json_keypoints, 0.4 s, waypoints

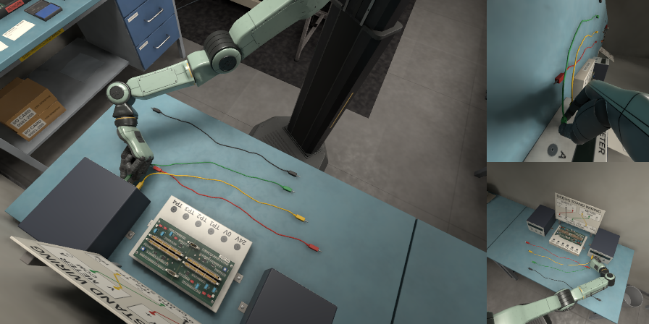R 858 63 48, 76 37 -53, -51 85 -12, 2, tips 21 42 149, 21 72 150, 8 54 76, -14 52 67. Base. Camera 717 510 816, -26 -36 -90, -86 51 4
{"arm": {"points": [766.5, 17.9, 112.4, 863.0, 53.5, 49.7, 852.1, 71.9, 47.0], "thumb": [20.8, 42.1, 148.6], "index": [21.3, 71.6, 150.5], "middle": [8.3, 53.7, 76.2], "ring": [-13.5, 51.7, 67.4]}, "base": [0.0, 0.0, 0.000]}

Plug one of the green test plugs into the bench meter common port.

{"arm": {"points": [766.5, 17.6, 112.3, 865.3, 49.5, 50.2, 849.9, 75.4, 46.4], "thumb": [19.3, 35.9, 148.8], "index": [20.2, 77.7, 150.6], "middle": [8.3, 52.4, 85.8], "ring": [-13.5, 50.7, 73.4]}, "base": [0.1, 0.0, 0.000]}
